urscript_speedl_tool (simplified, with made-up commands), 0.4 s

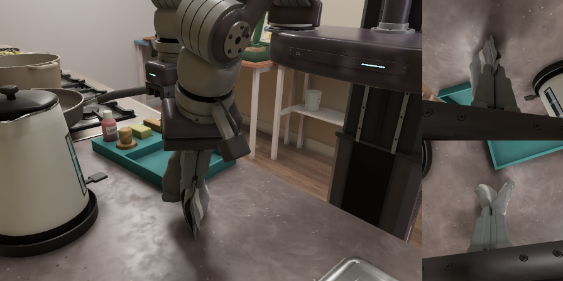R -48 215 505, -1 100 0, 75 1 67, 3. L -27 246 422, -13 95 27, -97 -7 -24, 6. Base. Camera 1276, 0 41 91, 100 0 0

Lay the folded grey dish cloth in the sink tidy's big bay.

right: speedl(in_tool([-0.003, 0.001, -0.028, 0.00, 0.00, 0.00]), a=5)
right: rq_move(255)
left: speedl(in_tool([-0.007, -0.059, -0.068, -0.11, 0.04, -0.69]), a=5)
left: rq_move(235)
set_base([0.000, 0.000, 0.000])
